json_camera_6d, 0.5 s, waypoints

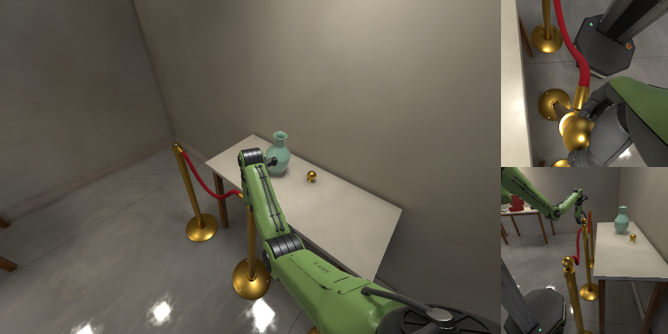R 9 116 771, -8 20 98, 6 98 -19, 45, tips 15 15 124, 24 75 125, 7 76 125, -10 40 64. Base. Camera 1546, 0 -74 -67
{"arm": {"position": [0.009, 0.116, 0.771], "rotation": [0.995, -0.048, 0.088, 0.064, 0.979, -0.193], "gripper": 0.045, "thumb": [0.015, 0.015, 0.124], "index": [0.024, 0.075, 0.125], "middle": [0.007, 0.076, 0.125], "ring": [-0.010, 0.040, 0.064]}, "base": [0.000, 0.000, 0.000]}

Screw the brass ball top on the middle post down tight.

{"arm": {"position": [0.007, 0.115, 0.772], "rotation": [0.781, 0.437, -0.445, -0.522, 0.849, -0.082], "gripper": 0.029, "thumb": [0.016, 0.033, 0.121], "index": [0.023, 0.066, 0.123], "middle": [0.007, 0.067, 0.123], "ring": [-0.010, 0.040, 0.059]}, "base": [0.000, 0.000, 0.000]}
